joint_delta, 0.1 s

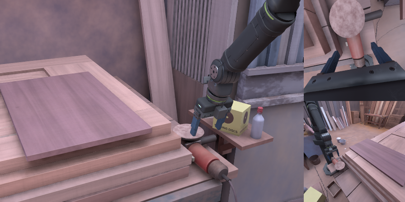R joints -40 37 102 3 27 -7, 420 343 140, 18 18 -97, 71 -71 0, 91. Camera -607 243 671, 88 25 -40, 28 -96 3

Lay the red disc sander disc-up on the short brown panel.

R500526496502475499500
